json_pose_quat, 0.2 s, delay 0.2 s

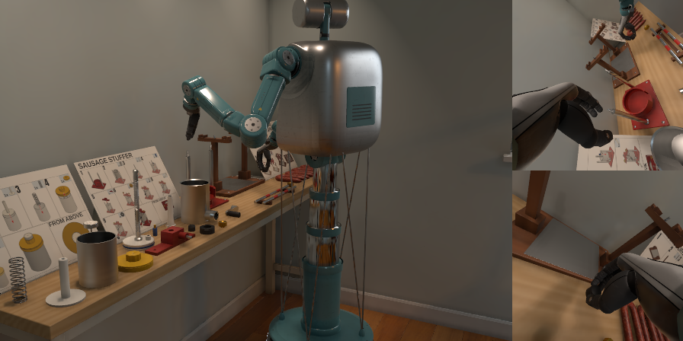R 410 -47 905, -2 -1 -100, 100 -6 -2, 17, tips 15 32 124, 20 64 125, 4 64 125. L 293 457 1117, 18 16 -97, -76 65 -3, 40, tips 15 -19 124, 21 -74 125, 5 -74 125. Base. Camera -1329 1587 1376, 73 -66 -20, -67 -74 0
{"right": {"position": [0.410, -0.047, 0.905], "rotation": [0.004, -0.727, -0.687, 0.011], "gripper": 0.017, "thumb": [0.015, 0.032, 0.124], "index": [0.020, 0.064, 0.125], "middle": [0.004, 0.064, 0.125]}, "left": {"position": [0.293, 0.457, 1.117], "rotation": [0.117, -0.415, 0.902, 0.035], "gripper": 0.040, "thumb": [0.015, -0.019, 0.124], "index": [0.021, -0.074, 0.125], "middle": [0.005, -0.074, 0.125]}, "base": [0.000, 0.000, 0.000]}

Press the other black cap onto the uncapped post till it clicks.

{"right": {"gripper": 0.002, "thumb": [0.016, 0.054, 0.116], "index": [0.020, 0.049, 0.119], "middle": [0.004, 0.056, 0.122]}, "left": {"rotation": [0.118, -0.415, 0.902, 0.035]}, "base": [-0.048, 0.094, 0.001]}
